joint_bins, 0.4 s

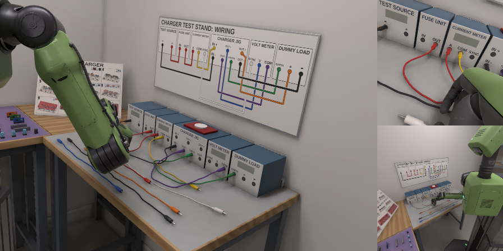R joints -16 32 122 -75 78, 415 -328 32, 25 17 -95, 58 -82 0, 7, tips 18 31 106, 18 62 108, 6 44 74, -10 40 66. Torso joints 776. Base. Camera -789 -449 536, 94 -12 -31, -9 -99 11

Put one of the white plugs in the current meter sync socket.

136 112 106 140 115 18 128 128 128 128 128 128 128 128 128 128 128 128 128 128 128 128
